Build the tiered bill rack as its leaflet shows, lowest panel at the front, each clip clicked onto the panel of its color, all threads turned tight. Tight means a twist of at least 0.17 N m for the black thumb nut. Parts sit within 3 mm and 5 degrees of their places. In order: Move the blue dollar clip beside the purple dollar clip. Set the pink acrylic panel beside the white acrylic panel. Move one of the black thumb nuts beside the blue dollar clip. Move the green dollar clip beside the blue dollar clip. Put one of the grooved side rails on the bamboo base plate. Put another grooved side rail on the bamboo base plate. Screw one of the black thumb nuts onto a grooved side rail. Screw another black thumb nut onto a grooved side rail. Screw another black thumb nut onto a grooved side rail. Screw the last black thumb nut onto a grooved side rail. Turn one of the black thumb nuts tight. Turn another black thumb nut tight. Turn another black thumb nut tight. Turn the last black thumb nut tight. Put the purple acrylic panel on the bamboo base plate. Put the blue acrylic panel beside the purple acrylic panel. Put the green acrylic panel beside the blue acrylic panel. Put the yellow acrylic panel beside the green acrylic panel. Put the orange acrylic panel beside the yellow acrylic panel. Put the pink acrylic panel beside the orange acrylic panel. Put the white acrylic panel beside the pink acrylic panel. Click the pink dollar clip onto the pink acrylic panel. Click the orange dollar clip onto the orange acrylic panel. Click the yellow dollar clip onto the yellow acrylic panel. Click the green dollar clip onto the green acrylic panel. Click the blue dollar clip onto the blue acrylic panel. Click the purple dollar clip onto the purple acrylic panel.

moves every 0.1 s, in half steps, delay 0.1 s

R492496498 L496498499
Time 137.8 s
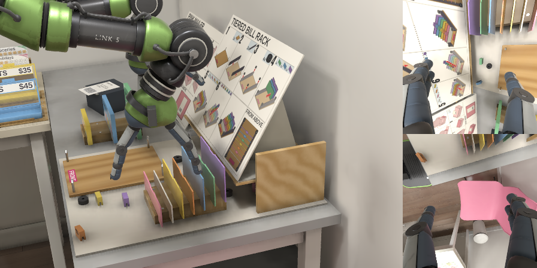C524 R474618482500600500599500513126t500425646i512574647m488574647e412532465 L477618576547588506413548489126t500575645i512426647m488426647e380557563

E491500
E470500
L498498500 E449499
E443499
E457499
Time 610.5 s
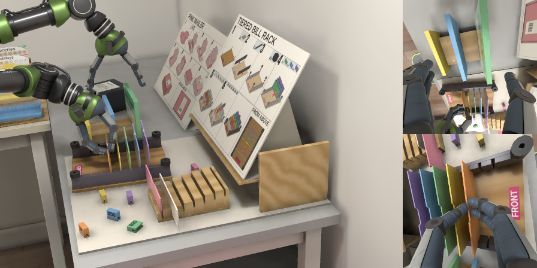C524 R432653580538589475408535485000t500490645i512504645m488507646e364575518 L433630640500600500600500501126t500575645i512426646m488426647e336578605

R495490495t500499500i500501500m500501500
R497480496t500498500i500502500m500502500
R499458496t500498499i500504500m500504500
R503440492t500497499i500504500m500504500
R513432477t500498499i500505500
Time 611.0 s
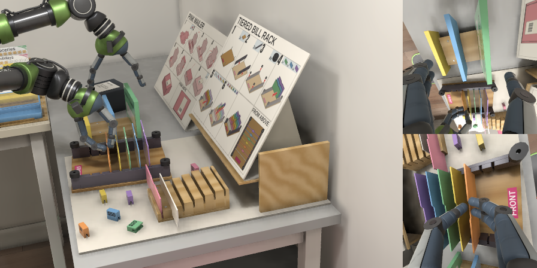C524 R432648579538589475408535485005t500487645i512507645m488510646e363576515 L433630640500600500600500501126t500575645i512426646m488426647e336578605

R529436461498498500500t500498500i500505501m500503501
R548458435498496500500i500505501
R567480413498496500500
R582504393498496500500m500502500
R589516384500494500500
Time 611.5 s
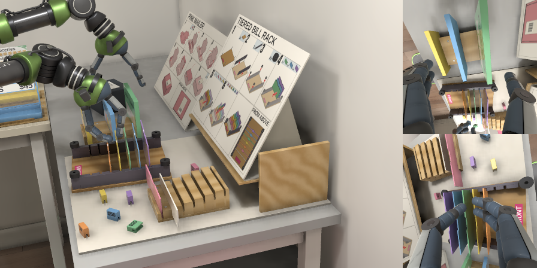C524 R443640565538589475408535483011t500485645i512513646m488513647e361578504 L433630640500600500600500501126t500575645i512426646m488426647e336578605

R589522380498494500500m500501500
R587524384498494500500
R575526400498494500500
R562526419
R541522445500496498500
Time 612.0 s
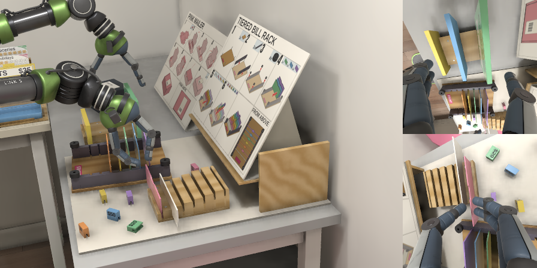C524 R460645543538589475408533479012t500485645i512513646m488514647e359579498 L433630640500600500600500501126t500575645i512426646m488426647e336578605

R524518467
R508514485
R501510494
hold
hold
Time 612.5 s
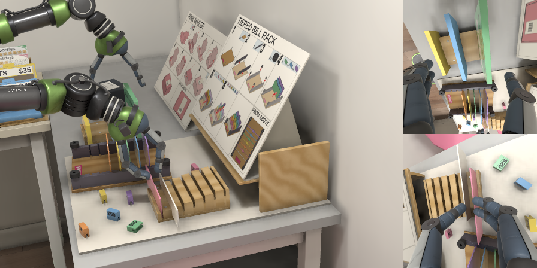C524 R464648537539589476409534477012t500485645i512513646m488514647e360579498 L433630640500600500600500501126t500575645i512426646m488426647e336578605

hold
hold
hold
hold
R498498502
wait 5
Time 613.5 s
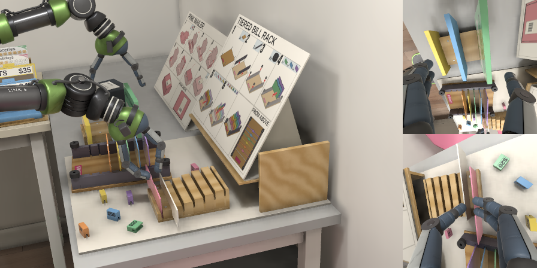C524 R464648538539589476409534477012t500485645i512513646m488514647e360579498 L433630640500600500600500501126t500575645i512426646m488426647e336578605

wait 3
R498506498
R496514498
R497524496
R496528498
R498528498
R498524498
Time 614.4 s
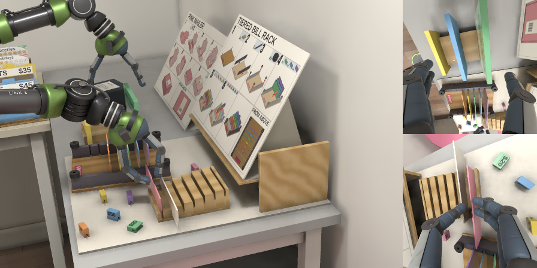C524 R464652537539589476409534477012t500485645i512513646m488514647e361579499 L433630640500600500600500501126t500575645i512426646m488426647e336578605

R498518498
R498514498
hold
hold
hold
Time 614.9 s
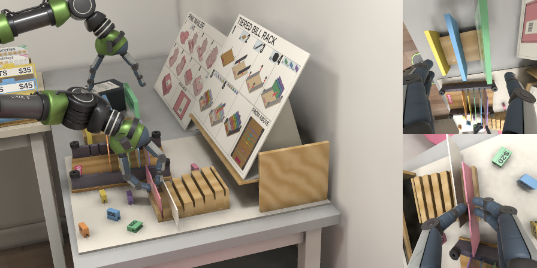C524 R464656537539589476409534477012t500485645i512513646m488514647e362578500 L433630640500600500600500501126t500575645i512426646m488426647e336578605

hold
Rt500504500i500496500m500495500
R500498500
Rt500504500m500495500
Rt500504500i500496500m500495500
Rt500502501i500496501m500499500
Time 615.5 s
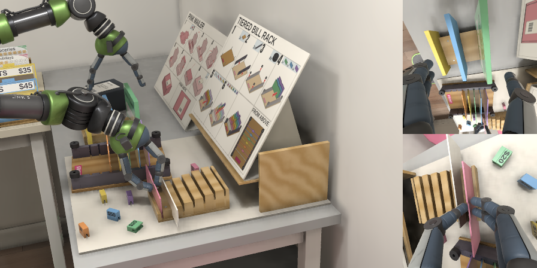C524 R464656537539589476409534477005t500489645i512510646m488510647e362578500 L433630640500600500600500501126t500575645i512426646m488426647e336578605

Rt500499500
R500496498498500504500t500501500i500498500m500498499
R500494498497500512500t500509496i500495497m500491497
R504488500493500523500t500517492i500490494m500486494
R504484500490500533500t500522488i500486492m500482491
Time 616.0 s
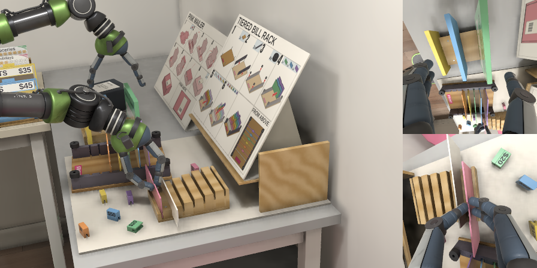C524 R464656537534590474407528477000t500491645i512506646m488509647e364578501 L433630640500600500600500501126t500575645i512426646m488426647e336578605

R506482503489500539500t500519489m500483492
R504482502489500541500t500518490m500483492
R504480502489500539500i500485493
R504478502492500535500t500517491
R502474500495500524500
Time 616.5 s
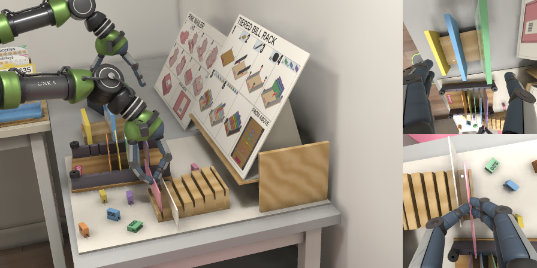C524 R465652538509594467403501476000t500493644i512507646m488508646e372577505 L433630640500600500600500501126t500575645i512426646m488426647e336578605

R500464500
R496438498
R496410500
R489390507
R477388519
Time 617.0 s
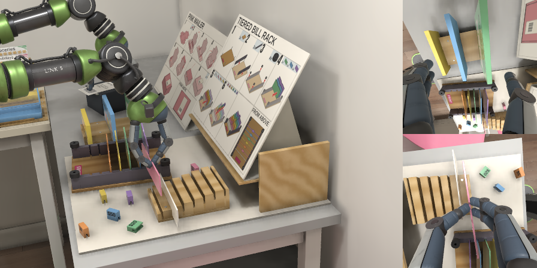C524 R465637538502594466403493476000t500493644i512507646m488508646e374576506 L433630640500600500600500501126t500575645i512426646m488426647e336578605

R458406543500502500500
R437432567502504500500
R417464589502506500500
R401484603502506500500
R394500610502504500500
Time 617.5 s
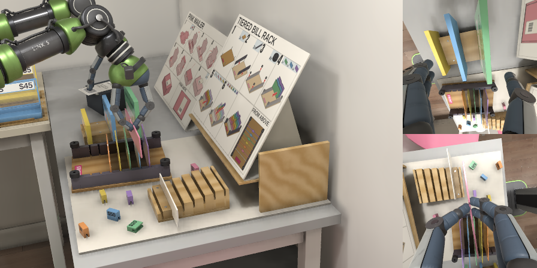C524 R453624551502594467403494478000t500493644i512507646m488508646e371577508 L433630640500600500600500501126t500575645i512426646m488426647e336578605

R396512610504504500500
R403534601504504500500
R415556588504504500500
R433576568504504500500
R452586549t500516492i500484492
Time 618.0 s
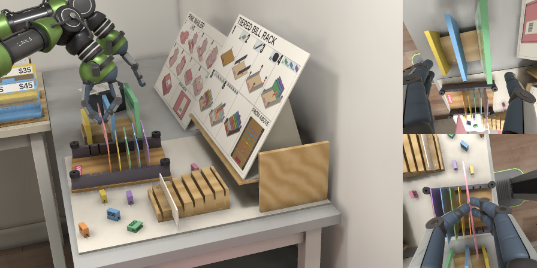C524 R431632575501595468402495481000t500493644i512507646m488508646e368576515 L433630640500600500600500501126t500575645i512426646m488426647e336578605

R471578527
R484558512
R494536503
R498518500
hold
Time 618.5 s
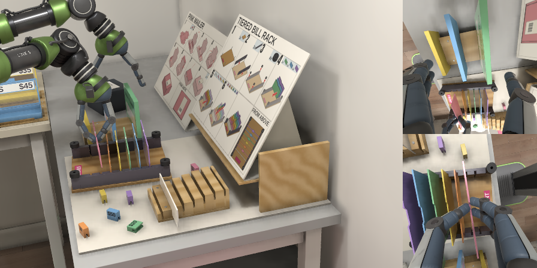C524 R427644579501595469402495481000t500493644i512507646m488508646e368575518 L433630640500600500600500501126t500575645i512426646m488426647e336578605

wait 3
R498500498
hold
hold
R498498498
hold
R500498498500504500500
R500500498500506502500t500515493i500483491m500483492
R500502498500508504500
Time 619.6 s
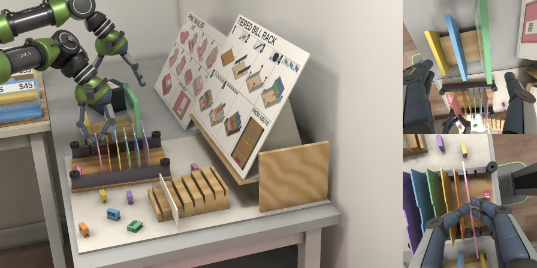C524 R427645578500595469402495483000t500493644i512507646m488508646e368575519 L433630640500600500600500501126t500575645i512426646m488426647e336578605

R500504496500508504500
R500506496500506504500
R500506498
R500506498
R498506498
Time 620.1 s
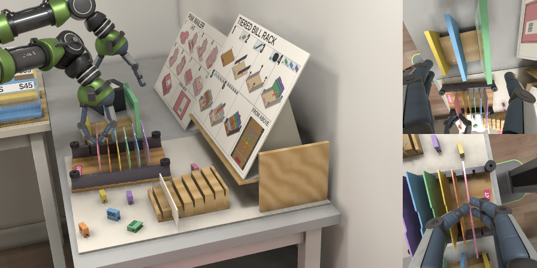C524 R428646578496595469401492487000t500493644i512506646m488507646e370574520 L433630640500600500600500501126t500575645i512426646m488426647e336578605

R498508498
R498506498
R499504496
R501502494
hold
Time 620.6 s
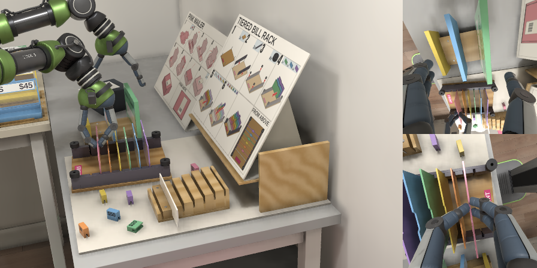C524 R428648578496595469401492487000t500493644i512506646m488507646e370574520 L433630640500600500600500501126t500575645i512426646m488426647e336578605

R499502496498500500500
R498504498496500500500
R498504500
R498506500496500500500
R498506500496500498500
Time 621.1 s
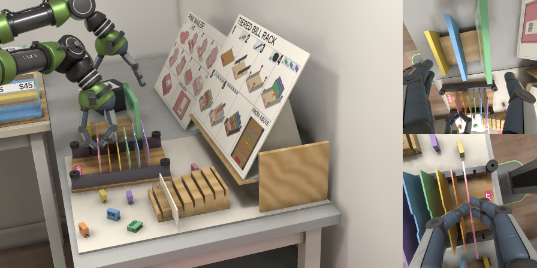C524 R428649578497594467401492487000t500493644i512506646m488507646e370573521 L433630640500600500600500501126t500575645i512426646m488426647e336578605

R498506502496500498500
hold
R498502500498500500500
hold
hold
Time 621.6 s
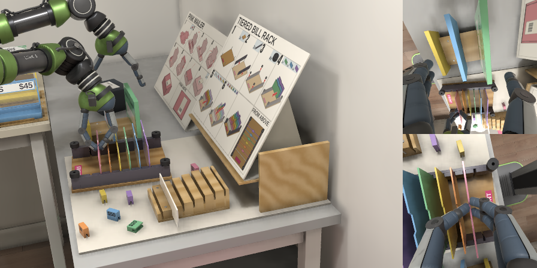C524 R428650578497594465401492487000t500493644i512506646m488507646e371573523 L433630640500600500600500501126t500575645i512426646m488426647e336578605

hold
R498502498501500494500
R498506498503500488500
R496512498505500478500
R494514497506500466500
